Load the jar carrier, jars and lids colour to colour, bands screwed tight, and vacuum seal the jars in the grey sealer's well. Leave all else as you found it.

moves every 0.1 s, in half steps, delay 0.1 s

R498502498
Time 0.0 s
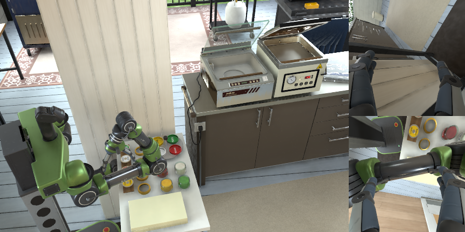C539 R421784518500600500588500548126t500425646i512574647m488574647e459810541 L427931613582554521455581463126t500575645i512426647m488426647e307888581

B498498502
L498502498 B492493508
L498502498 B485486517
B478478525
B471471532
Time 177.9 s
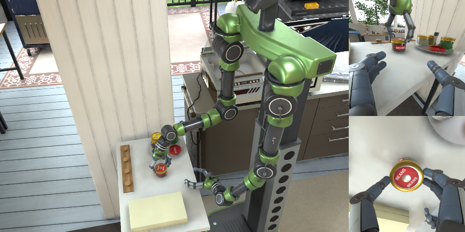C539 R464852571500600500580500560068t500456645i512542646m488540646e559783611 L507858559412501547547502588088t500553645i512448647m488448647e590783507

R502502500500418500500t500494500i500506500m500507500
R502502500500396500500
R500500500498384502500t500497500
R500500500498382502500
R500500498498382500500t500501501
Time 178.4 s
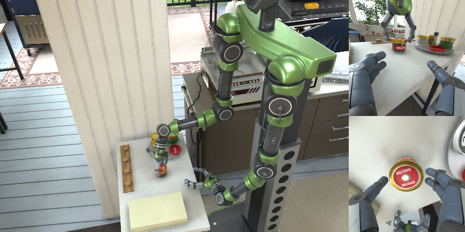C539 R465852571499600500522500597079t500451645i512547646m488547646e553783609 L507858559412501547547502588088t500553645i512448647m488448647e590783507

R502500498500380500500
R502500500500380500500
R502502502500384500500
R502500500500396498500
R504500500500414498500
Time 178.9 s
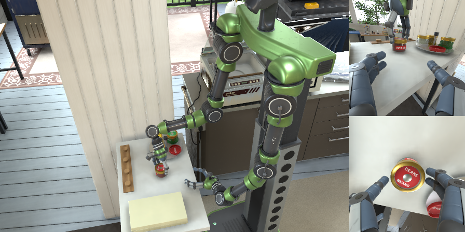C539 R465852571498600499437500577079t500452646i512547646m488547646e539782606 L507858559412501547547502588088t500553645i512448647m488448647e590783507

R504500500500446498500
R504502500502474500500
R502502500
hold
hold
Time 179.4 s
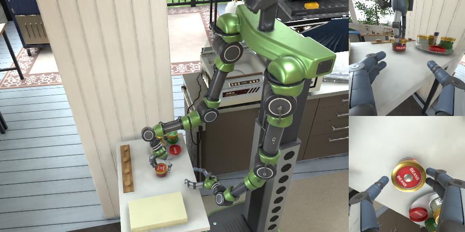C539 R465852571499600499415500553078t500452646i512547646m488547646e532780604 L507858559412501547547502588088t500553645i512448647m488448647e590783507

R498500502
R496498502
hold
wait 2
Rt500504500i500495501m500495501
Ri500494501
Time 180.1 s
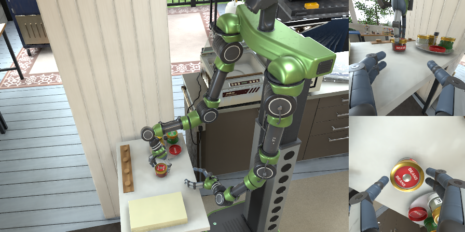C539 R464852572499600499415500553078t500452646i512547646m488547646e532780604 L507858559412501547547502588088t500553645i512448647m488448647e590783507

Rt500504499m500494500
Rt500505500i500495500m500495500
Rt500505500i500495500m500495500
Rt500505500i500500499m500495500
Rt500511499i500492499m500492499
Rt500523496i500483498m500483498
Rt500532491i500475495m500475495
R502506500t500531492
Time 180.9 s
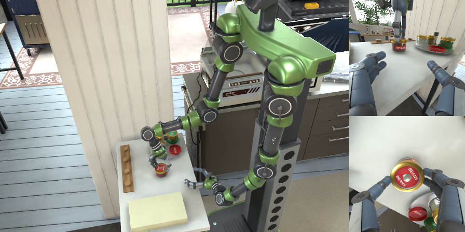C539 R464852571499600499415500553064t500459645i512541646m488540647e532780604 L507858559412501547547502588088t500553645i512448647m488448647e590783507

R502510500500504500500t500532492i500473495m500473495
R500510500500526500500t500531492
R500512500498554500500
R500512502498584500500
R502512502498604498500
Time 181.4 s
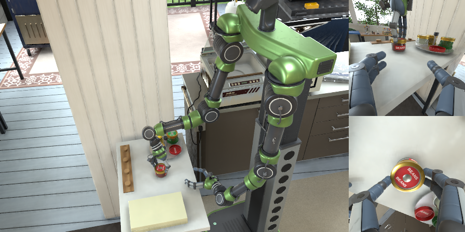C539 R464852571498600499428499569063t500460645i512541646m488540646e533780604 L507858559412501547547502588088t500553645i512448647m488448647e590783507

R502512502500616498500
R502512502500620498500
R504512502498622500500
R504512502498622500500
R504512504498620500500
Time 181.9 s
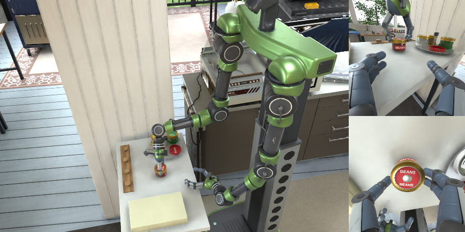C539 R464852571499600501508499600063t500460645i512541646m488540647e546783608 L507858559412501547547502588088t500553645i512448647m488448647e590783507

R504512504498618500500
R504512502498606502500
R504510500498588502500
R504510500498556502500
hold
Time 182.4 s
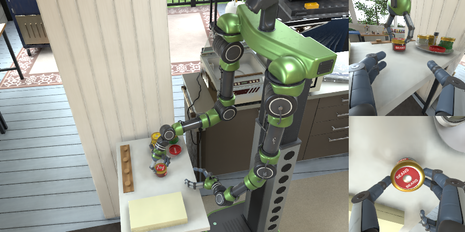C539 R463852571500600501577500564063t500460645i512541646m488540647e557783611 L507858559412501547547502588088t500553645i512448647m488448647e590783507

hold
hold
hold
R504492502
R510476499500492500500
R524470497498470500500
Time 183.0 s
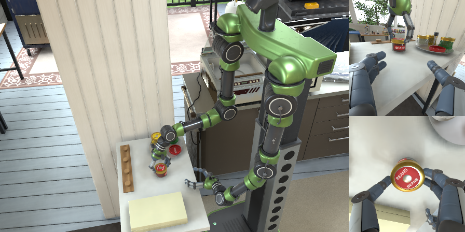C539 R464852571500600501581500559063t500460645i512541646m488540647e558783611 L507858559412501547547502588088t500553645i512448647m488448647e590783507

R540474492500446500500
R553484487500430500500
R557492485500422500500
R559498483498418500500
R557502483498418500500
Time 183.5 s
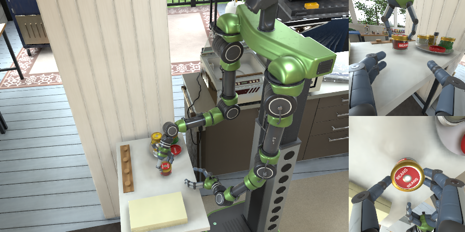C539 R472847569500600501552499585063t500460645i512541646m488540647e562783613 L507858559412501547547502588088t500553645i512448647m488448647e590783507

R557502485500418500500
R557502485500418500500
R559500485500418498500
R559500485500418498500
R559500485500418498500
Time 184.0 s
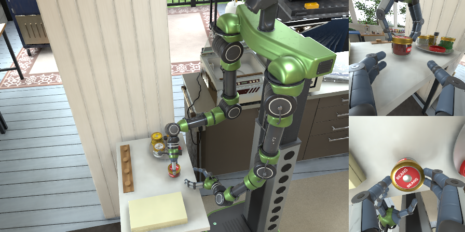C539 R486847565499600500485500599063t500460645i512541646m488540647e564783613 L507858559412501547547502588088t500553645i512448647m488448647e590783507

R557500485500418500500
R557500485500418498500
R559502485500418498500
R557502485500420498500
R553502485500426500500
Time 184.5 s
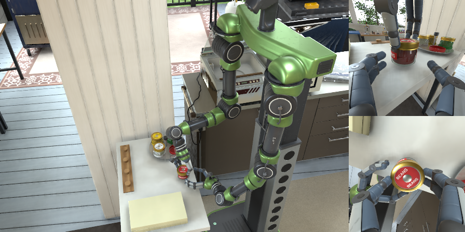C539 R498847562499600500433500574063t500460645i512541646m488540647e563783614 L507858559412501547547502588088t500553645i512448647m488448647e590783507

R541500488500442500500
R530500492500462498500
R518500497500478498500
hold
R504500500500496500500
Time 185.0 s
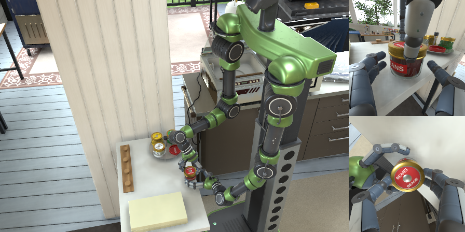C539 R506847560500600499409500541063t500460645i512541646m488540647e562783614 L507858559412501547547502588088t500553645i512448647m488448647e590783507

hold
hold
Lt500495500i500504499m500504499
hold
Lt500495500i500505500m500504500
Lt500495500i500506500m500505500
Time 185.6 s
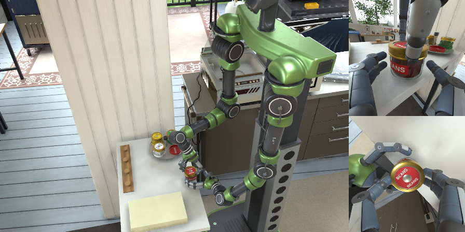C539 R506847560500600499408500539063t500460645i512541646m488540647e562783614 L507858559412501547547502588082t500550645i512451646m488451646e590783507

Lt500495500i500506500m500505500
Lt500495500i500505500m500505500
Lt500495500i500505500m500505500
Lt500495500i500505500m500505500
Lt500495500i500505500m500505500
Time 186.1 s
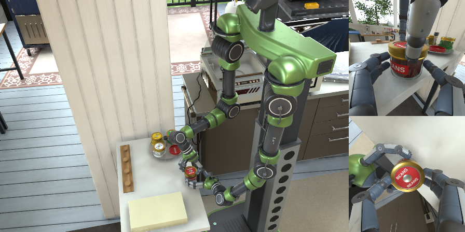C539 R506847560500600499408500539063t500460645i512541646m488540647e562783614 L507858559412501547547502588069t500543645i512458646m488457647e590783507

Lt500499500i500500501m500505500
Lm500501500
Lt500488498i500509499m500508499
Lt500476495i500519497m500517497
Lt500467491i500526495m500525495
R502502500500512500500 Lt500469492
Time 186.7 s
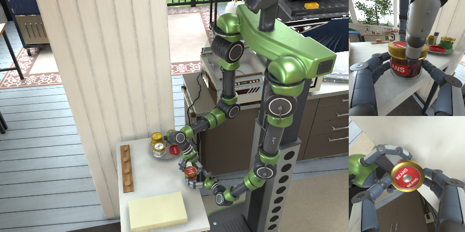C539 R506847560500600499408500539063t500460645i512541646m488540647e562783614 L507858559412501547547502588062t500539645i512460647m488461646e590783507

R502502500500534500500 Lt500469492i500526495m500526495
R502502500500560500500
R502500500500580502500
R502500500500586502500
R502500502500580502500
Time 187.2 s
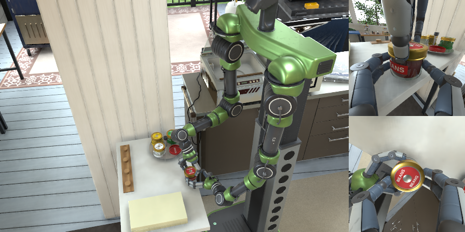C539 R506847560500600500434500575063t500460645i512541646m488540647e568782618 L507858559412501547547502588061t500539645i512461647m488461646e590783507

R502502500498570500500
R500502500498558500500
R500502500500552500500
R500500500500548502500
R502500500500548502500
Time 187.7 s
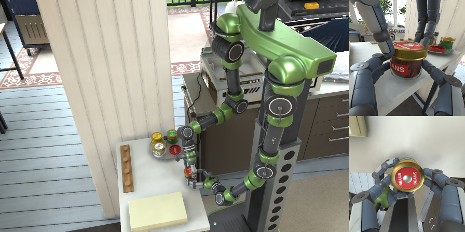C539 R506847559500600500472500596063t500460645i512541646m488540647e573781621 L507858559412501547547502588061t500539645i512461647m488461646e590783507

R502500502500548502500
R502500502500548502500
R502500500500500500500 L502502500500500500500
hold
hold
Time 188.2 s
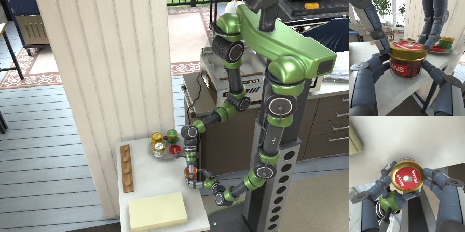C539 R506847559500600500492500600063t500460645i512541646m488540647e576780624 L507858559412501548548502588061t500539645i512461647m488461647e590783507

hold
hold
R502500502500500500500
R502500502500512500500
R502500500500526500500
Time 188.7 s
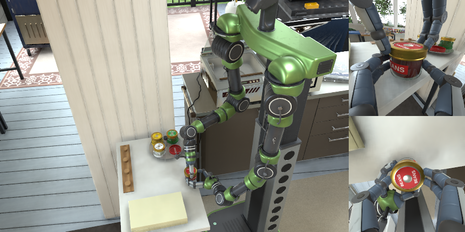C539 R506847559500600500492500600063t500460645i512541646m488540647e576780623 L507858559412501547547502588061t500539645i512461647m488461646e590783507

R500500500500534502500
R500500500500536502500
R500500500500534502500
R500500500500528500500 Lt500471493i500528493m500528493
R502500500500522500500
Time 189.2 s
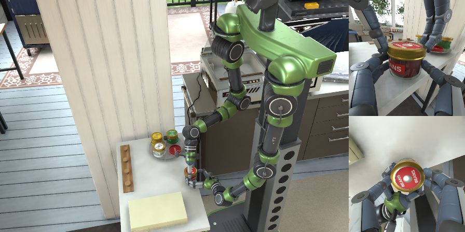C539 R506847559500600500514500599063t500460645i512541647m488540647e578779626 L507858559413501550550502587060t500537644i512459647m488459647e589783507

R500502502500518500500m500473494
hold
hold
hold
R502500502 Lt500479496i500522496m500522496
R502500502500508500500 Lt500493499i500508499m500508499
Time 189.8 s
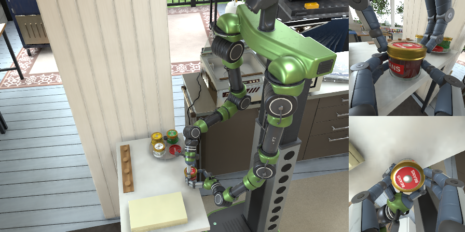C539 R506847559500600500520500598063t500460645i512541647m488541647e578779627 L507858559414501550550502586060t500537644i512459647m488459647e589783507

Lt500501500i500499500m500499500
R500498502 Lt500502500i500498500m500498500
R502484502 Lt500503500i500496500m500496500
R500468504 Lt500503500i500495500m500496500
R493446516500506500500 Lt500515501i500488500m500488500
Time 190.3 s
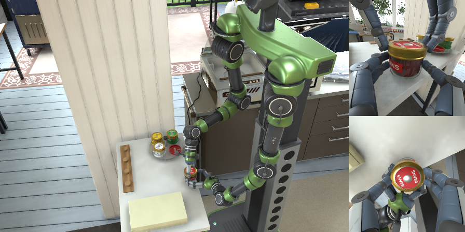C539 R506846559500600500523500597063t500460645i512541647m488540647e579779627 L507858559412501548548502588066t500540644i512457647m488456647e590783507

R480432535500508500500 Li500492499m500492499
R464446564500510500500 Lt500510501
R449472587500512502500
R442496602502514500500
R440504608502514500500
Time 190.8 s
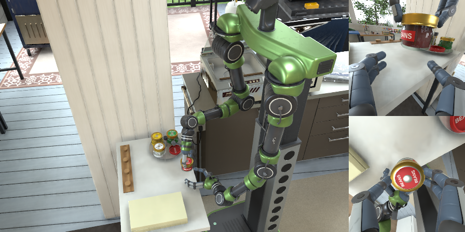C539 R500836569500600499529501596063t500460645i512541647m488540647e583778623 L507858559412501548548502588088t500554645i512448647m488448647e590783507

R442506612502514500500
R449506613502514502500
R461508617502514502500
R473508620502514500500
R485508621502514500500
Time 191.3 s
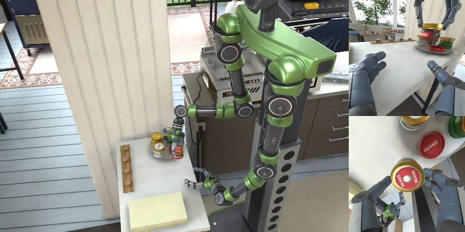C539 R488836594500600500539501592063t500460645i512541647m488540647e581780610 L507858559412501548548502588088t500554645i512448647m488448646e590783507

R494510611502512500500
R499516578502510500500
R503522544
R501520518
R500514506
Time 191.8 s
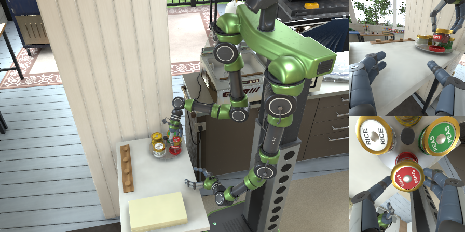C539 R486839615500600500547500588063t500460645i512541647m488540647e576781603 L507858559412501548548502588088t500554645i512448647m488448646e590783507

hold
hold
hold
R496512498
R490522497
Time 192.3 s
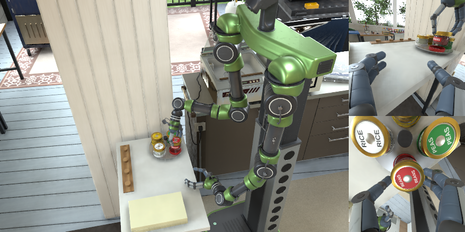C539 R485841616500600500547500588063t500460645i512541647m488540647e575781603 L507858559412501548548502588088t500554645i512448647m488448646e590783507

R490530497
R494532498
R498528500
R500522500500498502500
hold
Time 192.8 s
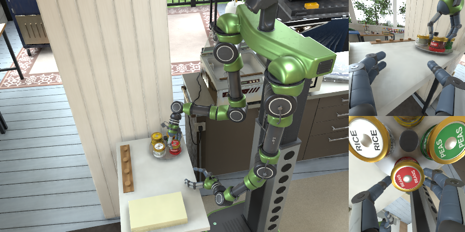C539 R484847615500600500547500588063t500460645i512541647m488540647e573781604 L507858559412501548548502588088t500554645i512448647m488448646e590783507

R502506500
hold
hold
R500502500
hold
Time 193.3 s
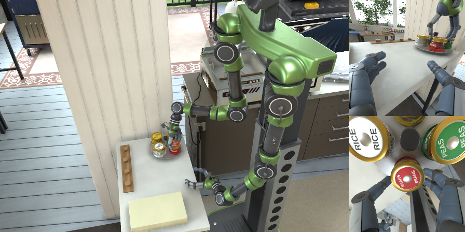C539 R484848615500600501546500589063t500460645i512541646m488540647e573781604 L507858559412501548548502588088t500554645i512448647m488448646e590783507

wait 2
Rt500526494i500477496m500477495
R500506502t500511499i500490500m500490499
Rt500499500i500501500m500501500
R500502502t500498500i500502500m500502500
R500492502t500498500i500503500m500503500
R498478504498502500500t500497500i500504500m500504500
R483462515494506502500t500494500i500506500m500506500
R464450530488510505500t500494500i500503500m500504500
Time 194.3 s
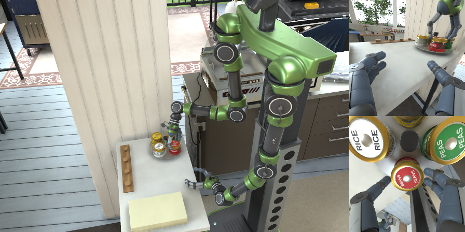C539 R483846615500600500546500589070t500456645i512544647m488543647e573781604 L507858559412501548548502588088t500554645i512448647m488448646e590783507

R446452543484512507500t500496500
R439460550482514509500t500499500
R450474541486512507500
R468484528490508505500
R483490515
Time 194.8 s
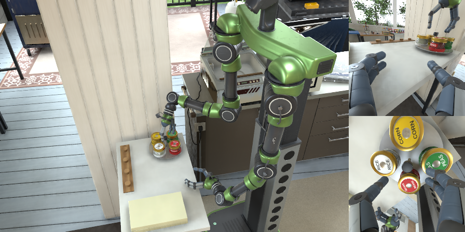C539 R472837623494599490554512583078t500451645i512547647m488547647e563783607 L507858559412501548548502588088t500554645i512448647m488448646e590783507

R492494506498502502500
R498498502
hold
R502502500
hold
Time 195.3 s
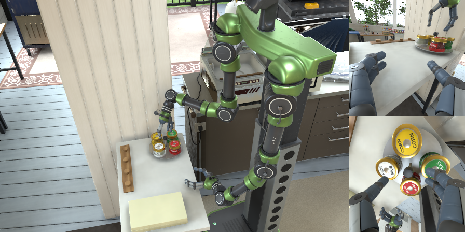C539 R470835626493599488555514582078t500451645i512547647m488547647e560783608 L507858559412501548548502588088t500554645i512448647m488448646e590783507

hold
Rt500510501i500492500m500492500
R502504500t500513501i500488500m500488500
R502506498t500513500i500488500m500488500
R502508496t500512500i500488500m500488500
R502510496t500512500i500488500m500488500
R504512496t500512500i500488500m500488500
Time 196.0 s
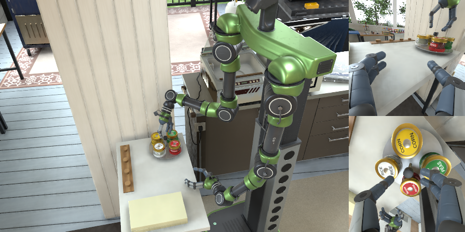C539 R470836625493599488555514582049t500467646i512533647m488533647e560783608 L507858559412501548548502588088t500554645i512448647m488448646e590783507

R504516496t500501500i500496500m500496500
R504520496502500502500t500508498i500493499m500494499
R502522496t500504500i500496500m500497500
R502522498t500508498i500494499m500494499
R502522498t500517494i500487496m500486496
